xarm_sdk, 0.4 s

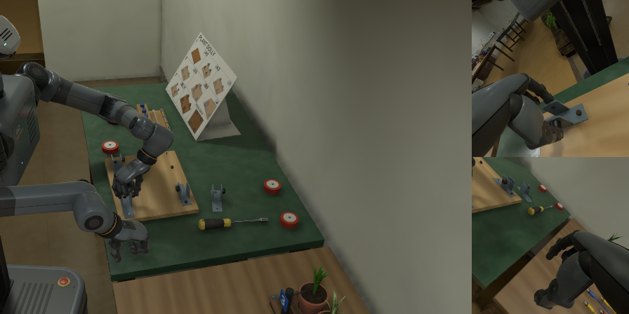R 491 -371 943, 1 0 -100, 87 49 0, 37, tips 17 9 123, 27 83 125, 6 44 75, -13 40 66. L 434 -42 866, 2 -5 -100, 86 51 -1, 21, tips 16 -19 123, 25 -68 124, 6 -45 63, -14 -43 56. Base. Camera 644 -1416 2022, 7 81 -58, 100 -2 9
right.set_servo_cartesian([491.2, -371.4, 943.2, 179.8, 0.3, 119.6])
right.set_gripper_position(331)
right.move_thumb(17.1, 9.5, 123.4)
right.move_index(26.8, 83.0, 125.1)
right.move_middle(5.6, 43.7, 74.7)
right.move_ring(-13.1, 40.1, 66.3)
left.set_servo_cartesian([434.1, -42.3, 865.9, -179.4, 3.1, 120.5])
left.set_gripper_position(188)
left.move_thumb(16.2, -19.0, 123.4)
left.move_index(25.5, -68.2, 124.3)
left.move_middle(5.6, -45.3, 63.2)
left.move_ring(-13.6, -42.9, 56.3)
base.move(0.0, 0.0, 0.0)

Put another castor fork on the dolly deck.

right.set_servo_cartesian([491.3, -371.3, 943.1, 179.8, 0.3, 119.6])
right.set_gripper_position(334)
right.move_thumb(17.0, 9.6, 123.4)
right.move_index(26.5, 82.8, 125.0)
right.move_middle(5.6, 43.7, 74.8)
right.move_ring(-13.3, 40.5, 66.0)
left.set_servo_cartesian([434.3, -42.3, 865.8, -179.4, 3.1, 120.4])
left.set_gripper_position(80)
left.move_thumb(16.1, -18.1, 123.3)
left.move_index(25.5, -68.3, 124.3)
left.move_middle(5.6, -45.0, 63.8)
left.move_ring(-13.4, -43.0, 56.3)
